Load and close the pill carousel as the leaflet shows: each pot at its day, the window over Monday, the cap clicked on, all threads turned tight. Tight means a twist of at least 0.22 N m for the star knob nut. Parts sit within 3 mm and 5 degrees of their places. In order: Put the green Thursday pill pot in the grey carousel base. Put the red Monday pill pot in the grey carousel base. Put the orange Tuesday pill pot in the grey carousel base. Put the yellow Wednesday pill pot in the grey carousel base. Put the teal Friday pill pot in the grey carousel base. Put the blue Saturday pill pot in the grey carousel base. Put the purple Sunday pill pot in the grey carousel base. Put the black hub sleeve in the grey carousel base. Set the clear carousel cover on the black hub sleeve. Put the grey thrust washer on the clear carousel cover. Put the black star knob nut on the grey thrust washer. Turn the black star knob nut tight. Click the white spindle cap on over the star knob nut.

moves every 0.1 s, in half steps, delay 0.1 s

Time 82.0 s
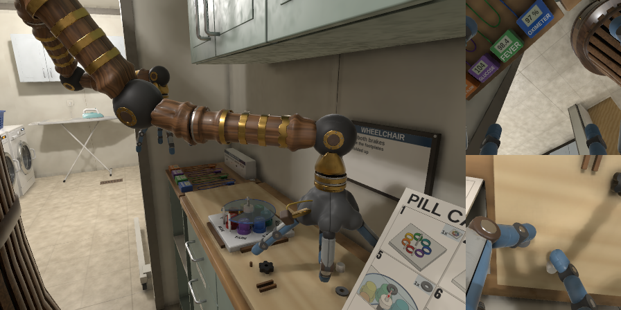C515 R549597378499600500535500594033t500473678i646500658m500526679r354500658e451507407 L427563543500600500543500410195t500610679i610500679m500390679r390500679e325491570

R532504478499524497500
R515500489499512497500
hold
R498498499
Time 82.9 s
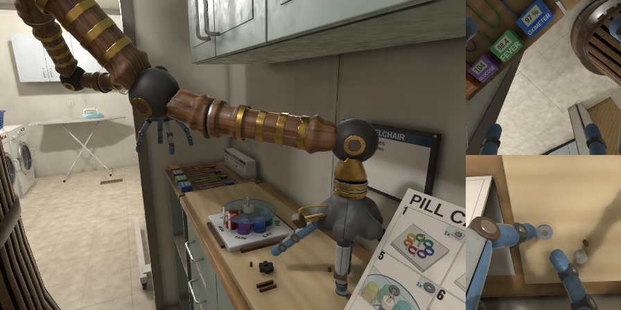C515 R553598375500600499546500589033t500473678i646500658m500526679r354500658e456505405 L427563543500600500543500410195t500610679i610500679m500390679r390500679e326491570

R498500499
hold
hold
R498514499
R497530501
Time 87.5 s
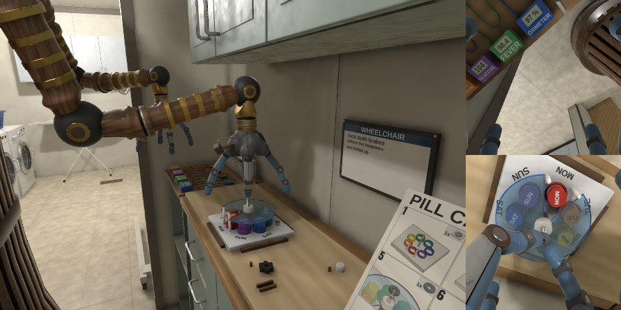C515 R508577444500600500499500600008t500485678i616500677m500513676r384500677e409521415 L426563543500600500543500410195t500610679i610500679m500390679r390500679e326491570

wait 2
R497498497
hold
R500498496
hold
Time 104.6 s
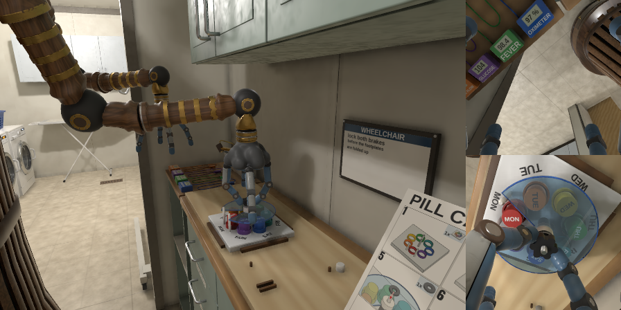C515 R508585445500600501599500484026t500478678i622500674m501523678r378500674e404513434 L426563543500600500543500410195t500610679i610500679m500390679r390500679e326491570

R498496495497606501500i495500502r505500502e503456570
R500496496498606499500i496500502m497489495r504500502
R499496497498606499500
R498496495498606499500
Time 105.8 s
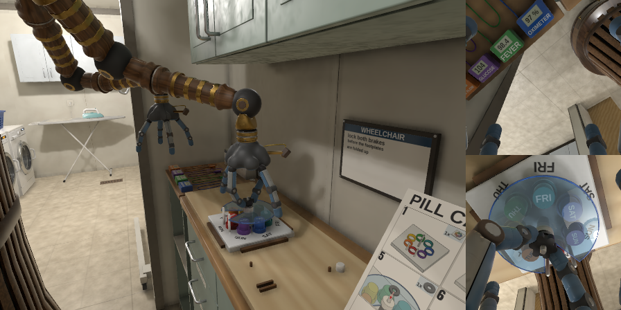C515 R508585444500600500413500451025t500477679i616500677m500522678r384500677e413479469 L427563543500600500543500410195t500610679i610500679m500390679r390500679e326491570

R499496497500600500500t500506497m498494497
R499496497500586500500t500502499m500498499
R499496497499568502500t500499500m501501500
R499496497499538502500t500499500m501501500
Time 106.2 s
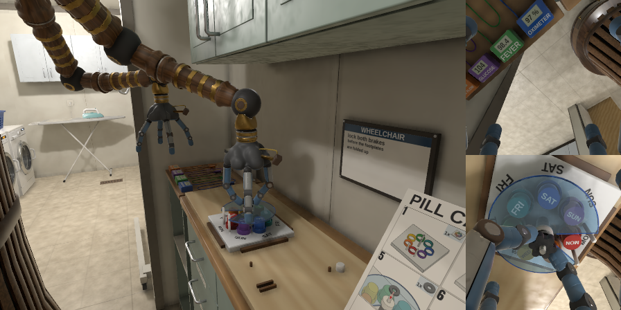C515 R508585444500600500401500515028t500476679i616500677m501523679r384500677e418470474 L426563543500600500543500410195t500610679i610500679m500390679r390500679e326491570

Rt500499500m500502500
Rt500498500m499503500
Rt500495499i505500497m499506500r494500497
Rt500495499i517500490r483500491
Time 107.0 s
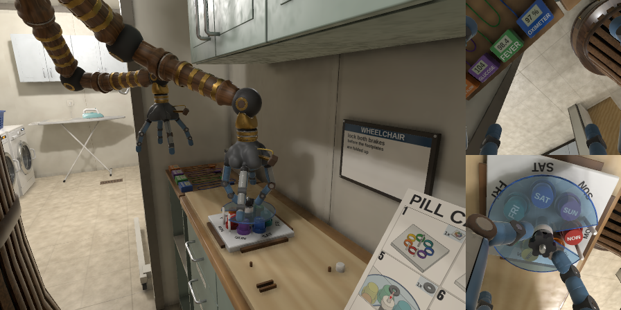C515 R508584444500600500401500511041t500469679i638500664m500530679r363500665e418470474 L426563543500600500543500410195t500610679i610500679m500390679r390500679e326491570

R500500496500420500500i508500494r491500493
R499500497500404500500
R498500495500398500500i502500498
R498500495502396501500
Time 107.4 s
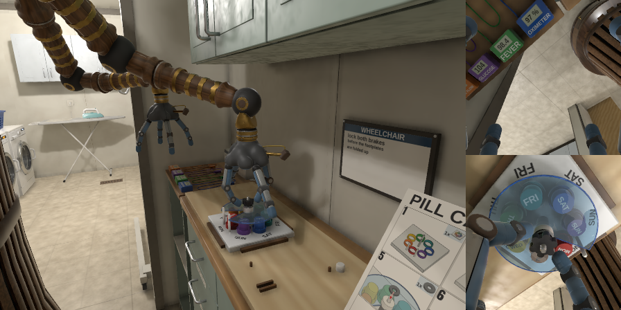C515 R508584444500600499417499445041t500469679i645500658m500530679r354500658e412481469 L426563543500600500543500410195t500610679i610500679m500390679r390500679e326491570

R499500497502394501500
R499500497502394501500
R499500497502394501500
R500500496503394499500
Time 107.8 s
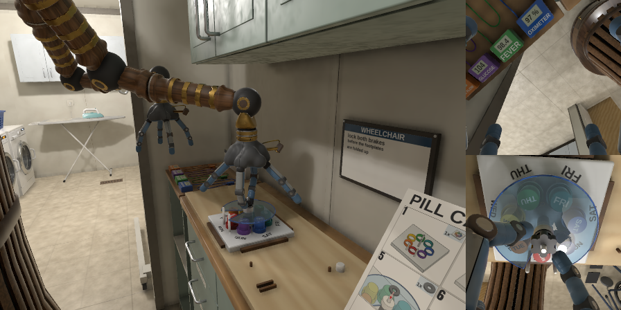C515 R508584444500600499484499401041t500469679i646500658m500530679r354500658e407493459 L426563543500600500543500410195t500610679i610500679m500390679r390500679e326491570

R500500496503394499500e489548453
R500500496502394501500
R499500497502394501500
R499500497502394501500
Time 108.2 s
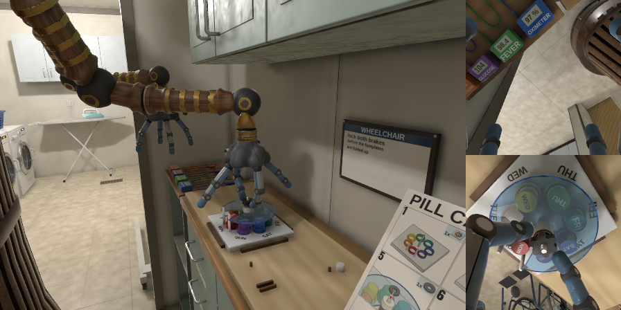C515 R508585444500600499561499421041t500469679i646500658m500530679r354500658e404504447 L426563543500600500543500410195t500610679i610500679m500390679r390500679e326491570

R500500496502396501500
R500500496502396501500
R500500496502394501500e508534441
R500500496502394501500
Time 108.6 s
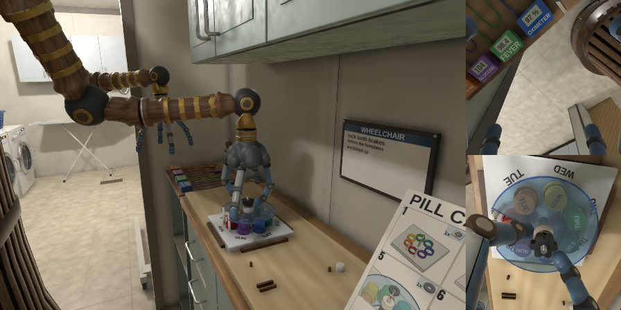C515 R508585444500600499600500491041t500469679i646500658m500530679r354500658e404513433 L426563543500600500543500410195t500610679i610500679m500390679r390500679e326491570

R500500496502394501500
R500500496502394501500e513522449
R500500496502394501500
R501498498502396501500
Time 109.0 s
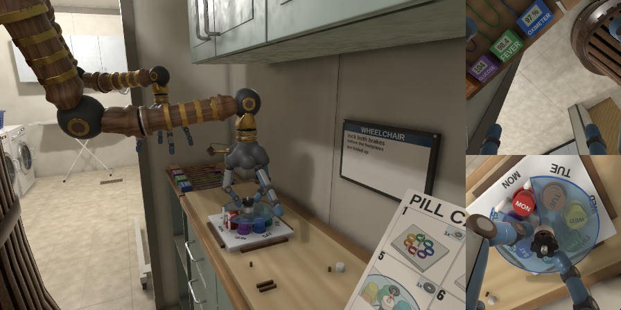C515 R508585444500600499574500567041t500469679i646500658m500530679r354500658e406519420 L426563543500600500543500410195t500610679i610500679m500390679r390500679e326491570

R500500496502398501500e513510467
R499500497502398501500
R499498497503398499500
R500498496503400499500t500501500m500499500e510506480
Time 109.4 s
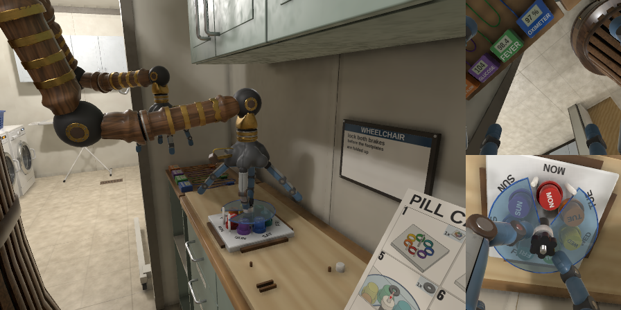C515 R508585444500600500504500600041t500469679i646500658m500530679r354500658e409522412 L426563543500600500543500410195t500610679i610500679m500390679r390500679e326491570

R499500497502410501500t500506500m500494500
R498498499500426500500t500505500m500496500
R499498497500474500500t500503499i498500502m500495498r502500502
R500500496500530500500t500502500i501500500m500498500r500500499
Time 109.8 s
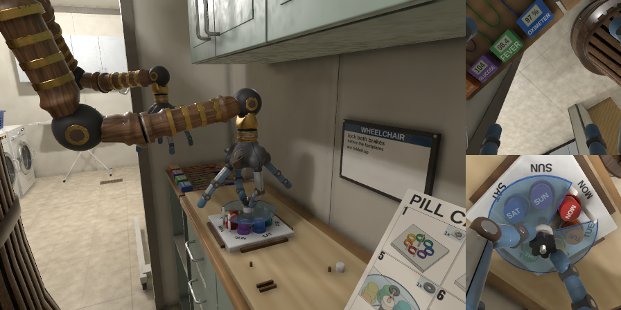C515 R508585444499600500456500590032t500474678i645500658m500526678r354500658e410522410 L426563543500600500543500410195t500610679i610500679m500390679r390500679e326491570

R499500497501570498500t500504500m500496500r500500499e495494519
R499498497501594498500m500497501r499500499
R499498497500602500500t500500499m499499500
R499500497500602500500t500503498i499500500m498495497r501500502e494490536
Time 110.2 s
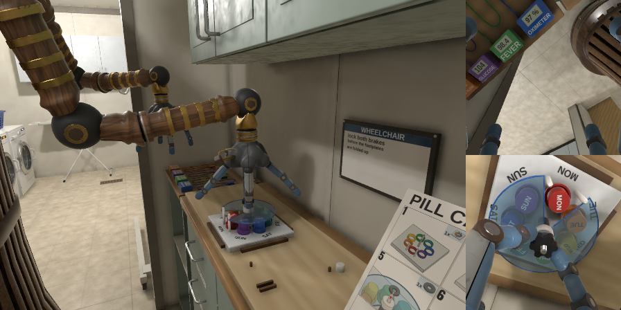C515 R508585444500600500519500598030t500476679i645500659m501525680r354500657e408521413 L426563543500600500543500410195t500610679i610500679m500390679r390500679e326491570

R499500497500602500500t500506496i496500503m498490494r507500506
R499498497500604500500t500508496i493500506m498488494e492484546
R499498497500606500500i493500505m499490495r511500509
R497498497500606500500i494500504r507500505e492476557
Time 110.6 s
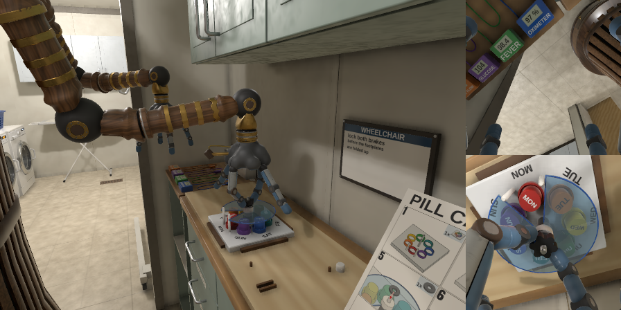C515 R508585444500600500584500554027t500477678i636500666m501523678r365500667e406519422 L426563543500600500543500410195t500610679i610500679m500390679r390500679e326491570

R499496497500606500500i495500503r505500503
R499496497500606500500i492500505r503500502
R499498497498606499500i492500505r505500503e497464568
R499498497498606499500i492500505r507500504
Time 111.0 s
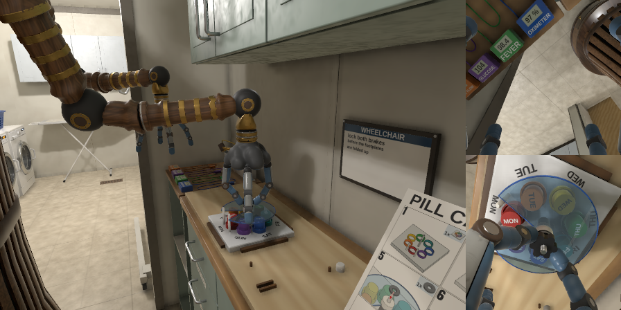C515 R508585444500600500597500476026t500477678i627500672m501523678r370500670e404512435 L426563543500600500543500410195t500610679i610500679m500390679r390500679e326491570

R499496497500606500500i494500503r505500503
R499496497500606500500r504500502
R499496497498606499500i497500501r504500502
R499496497497606501500i496500501
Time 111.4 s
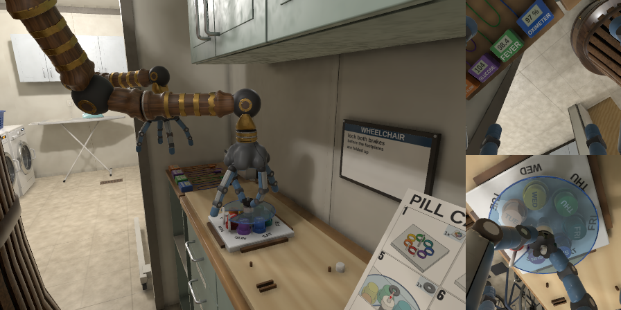C515 R508585444500600500548500412026t500477678i621500675m501523678r377500674e404503449 L426563543500600500543500410195t500610679i610500679m500390679r390500679e326491570

R499496497500608500500i496500502r504500502e520442564
R499496497498606499500
R499496497498606499500
R499496497498606499500i498500501r502500501
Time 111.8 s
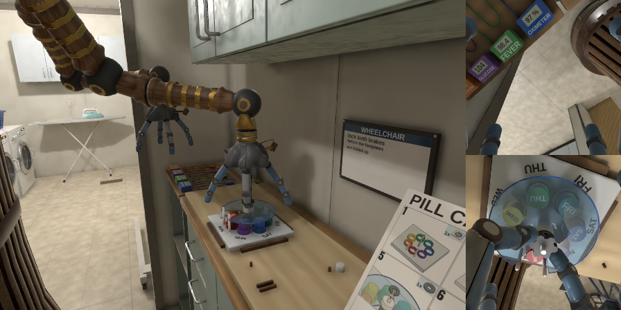C515 R508585444500600500468500405026t500477678i617500677m501523678r380500676e408490462 L426563543500600500543500410195t500610679i610500679m500390679r390500679e326491570

R499496497500606500500
R500496496500606500500
R499496497498606499500
R499496497497604501500
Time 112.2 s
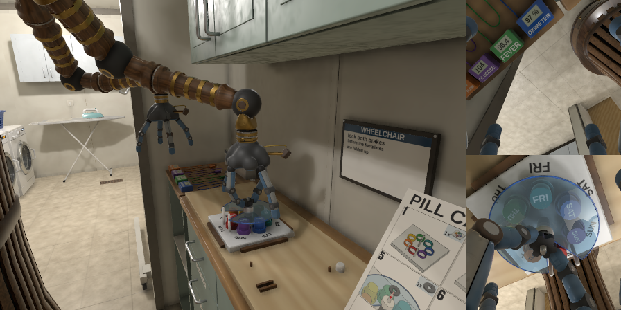C515 R508585444500600500409500459026t500477678i616500677m500523678r382500676e414478470 L426563543500600500543500410195t500610679i610500679m500390679r390500679e326491570

R499496497499594502500t500503499m500495498
R499496497500580500500t500501500m500499500
R497498497498556499500t500499500m500501500
R499498497498526499500t500498500m500501500
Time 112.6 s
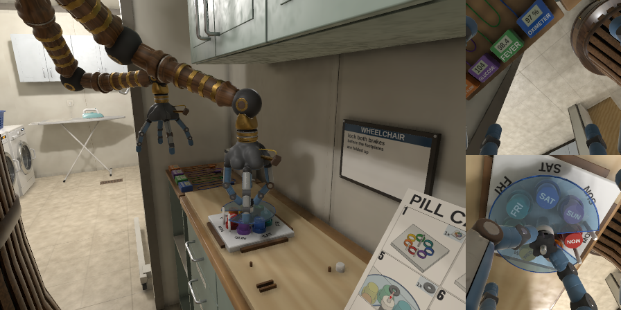C515 R508585444500600500402500518028t500476678i616500677m501524678r382500676e418470474 L426563543500600500543500410195t500610679i610500679m500390679r390500679e326491570

R499498497500506500500t500498499m499502499
Rt500498499m499503499
Rt500498500
Rt500498500i506500497m500503500r495500497
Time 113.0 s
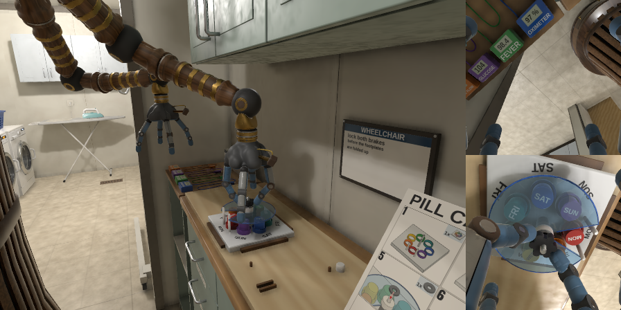C515 R508585444500600500402500521033t500473678i616500677m500526677r382500676e419470474 L426563543500600500543500410195t500610679i610500679m500390679r390500679e326491570

R499500497500482500500t500497501i517500491m500503501r484500491
R499498497500454500500i519500489r483500490
R498498495500428500500t500498501i516500489m500502501r485500490
R498500495500410500500i513500490r493500494
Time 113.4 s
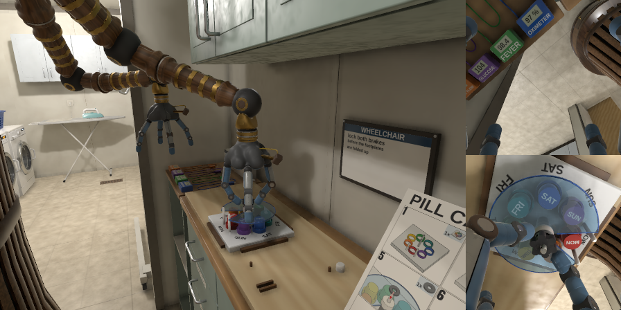C515 R508585444500600499401500488039t500471678i634500667m500529678r365500667e416474472 L426563543500600500543500410195t500610679i610500679m500390679r390500679e326491570

R497500497502400501500i511500491r494500495
R499500497502396501500i508500494r494500495
R499500497502394501500
R499500497503394499500i502500498r494500495
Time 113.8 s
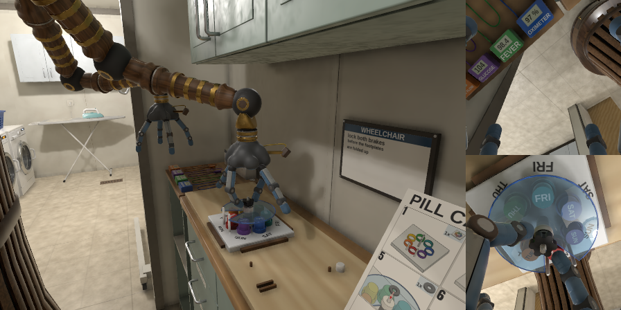C515 R508585444499600499439499421040t500470679i646500658m500530678r363500665e410486465 L426563543500600500543500410195t500610679i610500679m500390679r390500679e326491570

R499500497503394499500
R500500496500394500500r495500496e487548456
R500500496500394500500r495500496
R500500496502394501500i503500497r495500496
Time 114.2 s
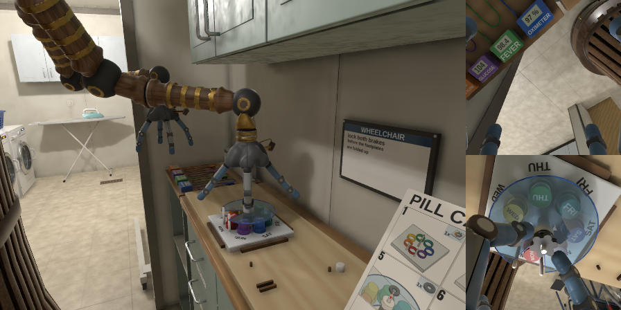C515 R508585444500600499516498401040t500470679i642500661m500530678r359500662e405497455 L426563543500600500543500410195t500610679i610500679m500390679r390500679e326491570

R499500497502394501500i503500497r495500495
R499500497502394501500i503500497
R500500496502394501500i503500497r496500496
R500500496502396501500i503500497e506538442
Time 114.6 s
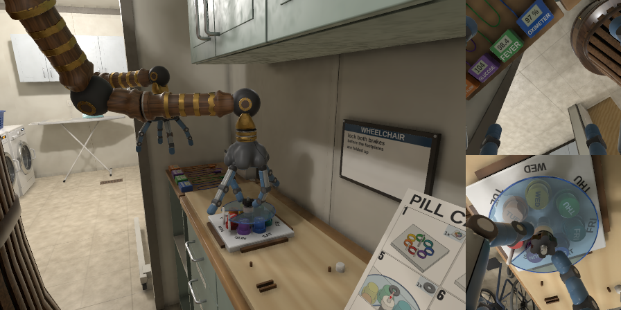C515 R508585444501600499584499445040t500470679i640500663m500530678r358500661e403509441 L426563543500600500543500410195t500610679i610500679m500390679r390500679e326491570

R500500496502396501500i506500494
R499498497502394501500i507500494
R500500496502394501500r495500496
R500500496502394501500i503500497e515522450
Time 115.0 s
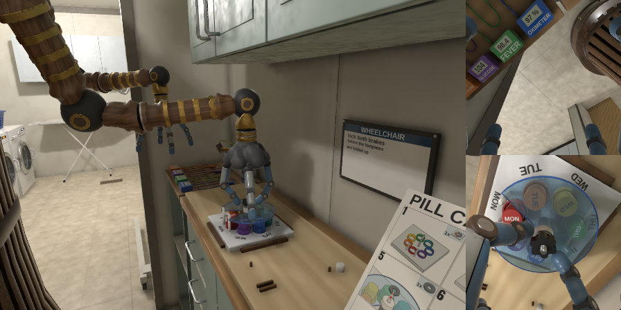C515 R508585444501600499597499524040t500470679i643500660m500530678r356500660e405517427 L426563543500600500543500410195t500610679i610500679m500390679r390500679e326491570

R500500496502394501500i503500497r497500497
R499498497502394501500
R500500496502396501500r501500500e516512465
R499500497502398501500i505500496
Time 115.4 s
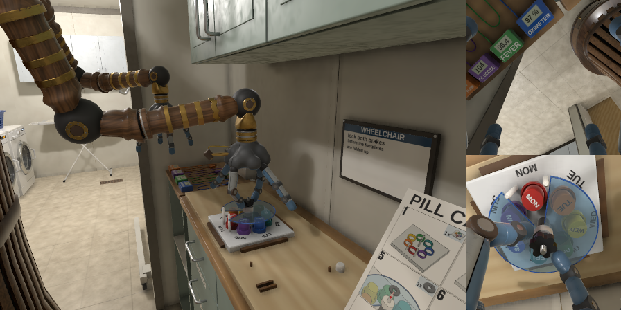C515 R508585444500600500549500587040t500470679i643500661m500530678r354500657e407521416 L426563543500600500543500410195t500610679i610500679m500390679r390500679e326491570

R499498497502398501500
R500498496500400500500i503500497r499500500
R499500497500406500500t500504500m500497500e510502487
R499500497502418501500t500505500m500496500
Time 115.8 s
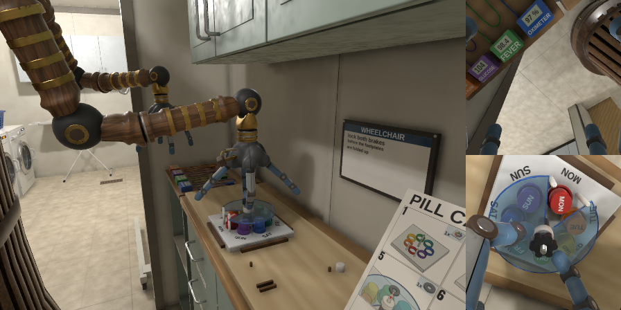C515 R508585444500600499475500597039t500471679i646500657m500529678r353500656e410522410 L426563543500600500543500410195t500610679i610500679m500390679r390500679e326491570

R498498499502450501500t500505500
R499500497501508498500t500505500m500496500
R499500497501558498500t500504500m500496500
R497498497500586500500t500499500m500496500e493492528
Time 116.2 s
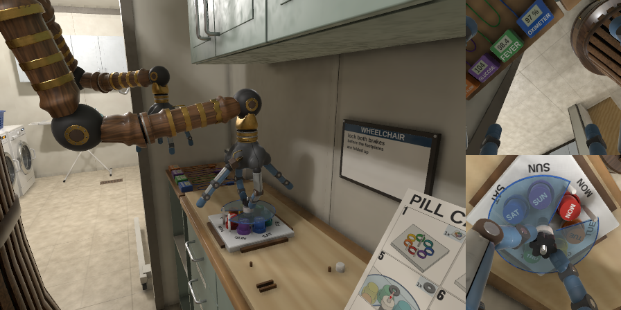C515 R508585444500600500474500597029t500477679i646500657m500525679r354500657e410522410 L426563543500600500543500410195t500610679i610500679m500390679r390500679e326491570

R497498497500598500500t500502499i499500501m500498499
R498498499500602500500t500505497i496500503m500494496r502500502
R499500497500602500500t500510496i493500506m500491495r506500505e494488538
R499498497500604500500t500509495i492500506m499489494r510500508
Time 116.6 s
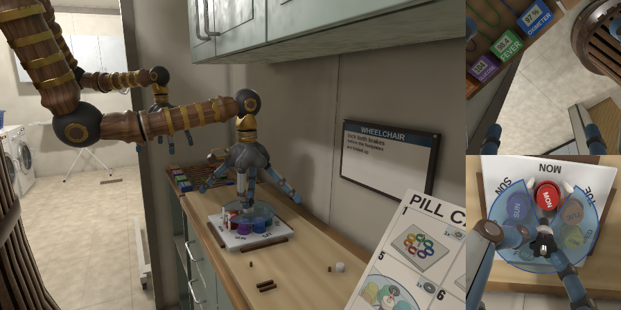C515 R508585444500600500548500587027t500477679i643500660m501524678r356500659e407521416 L426563543500600500543500410195t500610679i610500679m500390679r390500679e326491570

R499498497500606500500t500508496i492500506m499490495e492482548
R499498497500606500500i492500506r508500506
R499496497500606500500i492500505r508500506e492476559
R499496497500606500500i492500505r508500505
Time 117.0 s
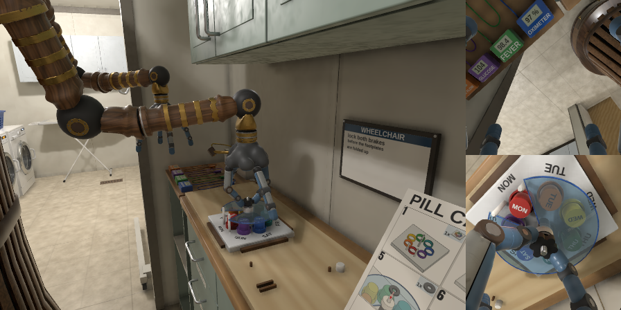C515 R508585444500600501597500524026t500478678i633500667m501523678r366500668e405517426 L426563543500600500543500410195t500610679i610500679m500390679r390500679e326491570

R499498497500606500500i492500505r508500505
R499498497498606499500i492500505m499490495r508500505e498460570
R499496497498606499500i492500505r508500505
R499496497498606499500i491500504r506500503
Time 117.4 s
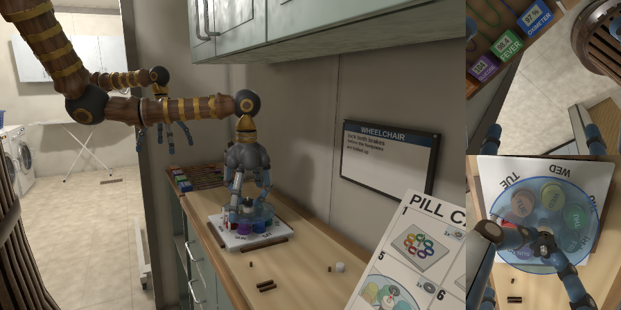C515 R508585444500600500584500446026t500478678i624500673m500523678r376500674e403509441 L426563543500600500543500410195t500610679i610500679m500390679r390500679e326491570

R499496497500606500500i492500504r503500501
R500496496500606500500
R500498496498606499500r503500501
R499498497497606501500
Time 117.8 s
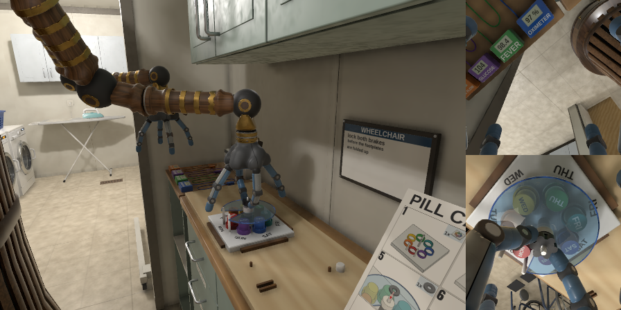C515 R508585444500600500517500401026t500478678i616500677m500523678r380500675e405498454 L426563543500600500543500410195t500610679i610500679m500390679r390500679e326491570

R497496497497606501500r505500502e523440556
R497496497498606499500
R499496497498606499500
R499496497500608500500
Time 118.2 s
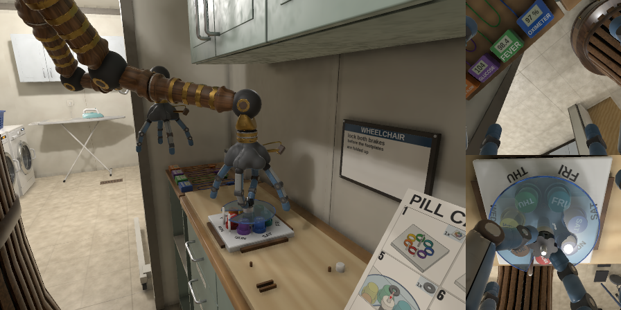C515 R508585444500600500440500420026t500478678i616500677m500523678r384500677e410486465 L427563543500600500543500410195t500610679i610500679m500390679r390500679e326491570

R497498497500606500500
R497496497498604499500
R497496497498600499500t500506497m499493497
R499498497500586500500t500502499m500498499
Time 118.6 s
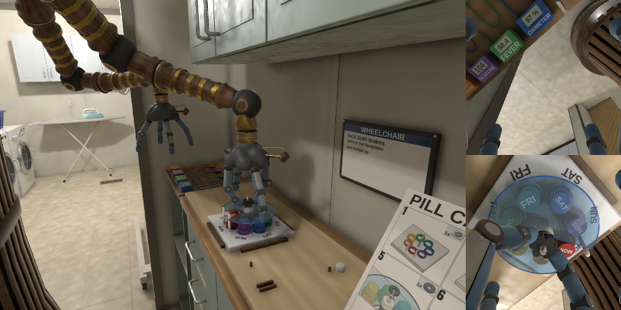C515 R508585444500600500401500488026t500477679i616500677m500523678r385500677e416474472 L427563543500600500543500410195t500610679i610500679m500390679r390500679e326491570

R499496497499568502500t500499500m500501500
R497496497499538502500m500501500
Rt500499500m500502500
Rt500498499m500503500
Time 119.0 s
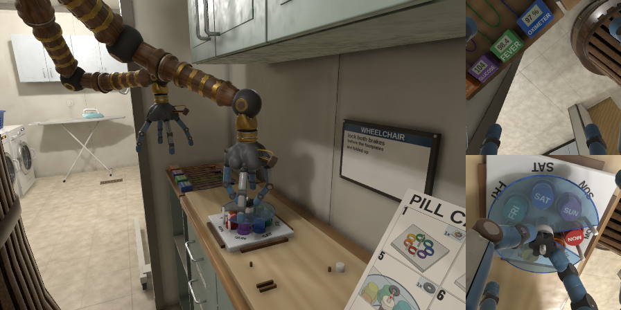C515 R508585444499600500402499521030t500475679i616500677m500524678r385500677e419470474 L426563543500600500543500410195t500610679i610500679m500390679r390500679e326491570

Rt500497499m500504500
Rt500497499m500502500
R499500497500496500500m500501500
R501500498500472500500t500498500i515500492m500501500r485500492
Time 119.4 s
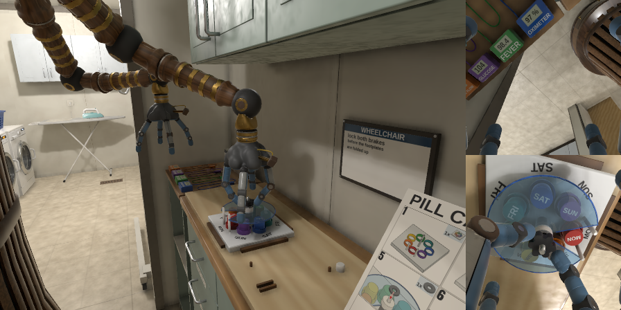C515 R508585444499600500402499519036t500472678i616500677m500527678r385500677e419470474 L426563543500600500543500410195t500610679i610500679m500390679r390500679e326491570

R501500498500444500500i517500491m500502501r479500489
R499500497501420498500t500499501i517500490r478500487
R499498497503402499500i516500489m500502501r485500489
R497498497500396500500i514500490r493500494
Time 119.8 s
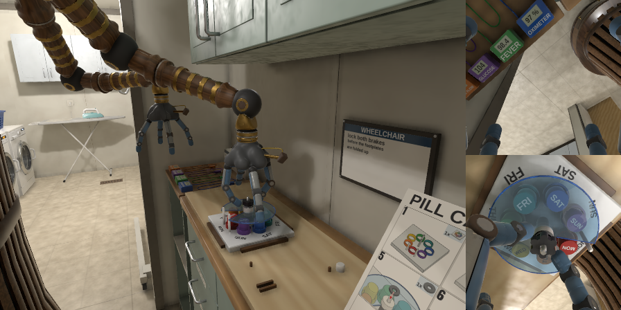C515 R508585444500600500407500462039t500470679i635500666m500529679r362500664e414478470 L426563543500600500543500410195t500610679i610500679m500390679r390500679e326491570

R497500497500394500500i510500492r495500496
R499500497502394501500
R500500496502396501500i502500498r495500496
R500500496502396501500i503500497r495500496
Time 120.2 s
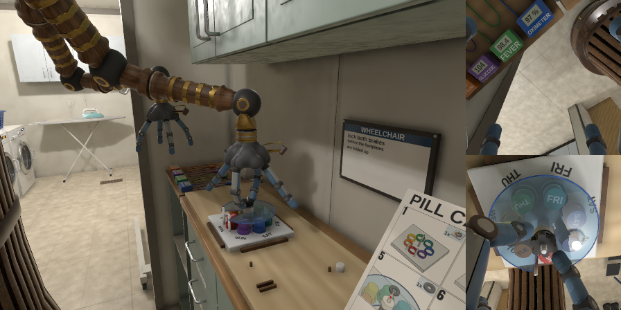C515 R508585444500600499464499407040t500470679i643500660m500530679r358500661e408490462 L426563543500600500543500410195t500610679i610500679m500390679r390500679e326491570

R499500497502396501500
R499500497502396501500e490546453
R500500496502394501500i504500496
R499500497502394501500r499500499
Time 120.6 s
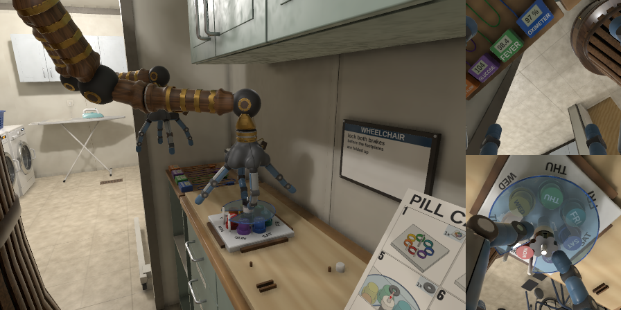C515 R508585444500600499543499410040t500470679i643500660m500530679r355500658e404502450 L426563543500600500543500410195t500610679i610500679m500390679r390500679e326491570

R499500497502396501500
R500500496502396501500
R500500496502398501500t500503500i503500497m500497500
R500500496504414501500t500506500m500495500e508528454
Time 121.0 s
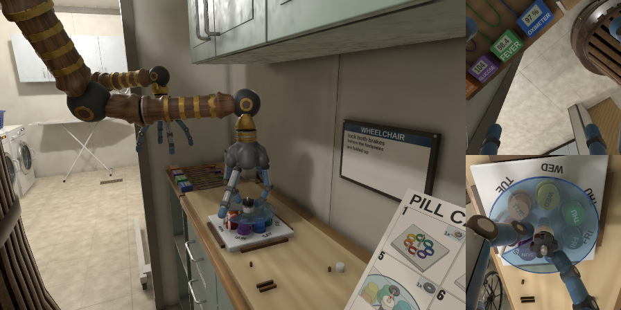C515 R508585444500600499595499469039t500471679i643500660m500529679r354500657e404512436 L426563543500600500543500410195t500610679i610500679m500390679r390500679e326491570

R500500496504438501500m500495500
R501500498503490499500t500506500m500495500
R499500497501544498500t500502500m500497500
R499498497500580500500t500503498i503500498m500495498r502500501e502466555
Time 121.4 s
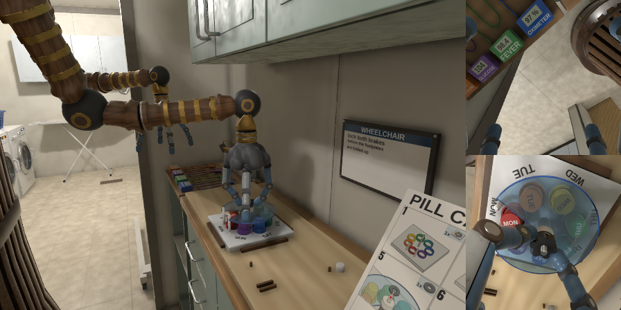C515 R508585444501600500598499480028t500477680i642500661m501525679r354500657e404513434 L426563543500600500543500410195t500610679i610500679m500390679r390500679e326491570

R499498497500600500500t500505496i499500500m499491495r506500505
R499498497500606500500t500508495i494500505m498489493r508500506
R499498497500606500500i492500506m498490494r508500506
R499496497500606500500t500507497i492500506m499489495r508500506
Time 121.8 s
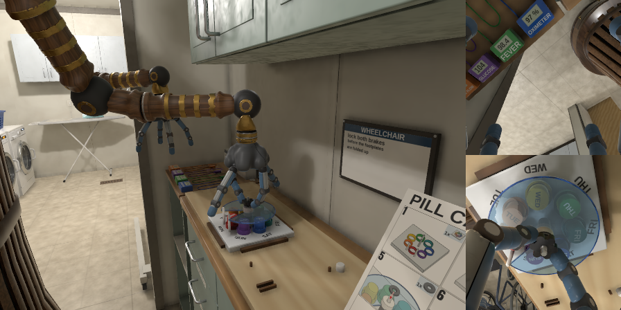C515 R508586444500600500555500416026t500478678i639500664m500523678r362500663e404504448 L426563543500600500543500410195t500610679i610500679m500390679r390500679e326491570

R499496497498606499500i492500506r508500505e516442564
R499496497498606499500i492500505r508500505
R499496497498606499500i492500505m499490495r508500505
R499496497498606499500i493500504r508500505
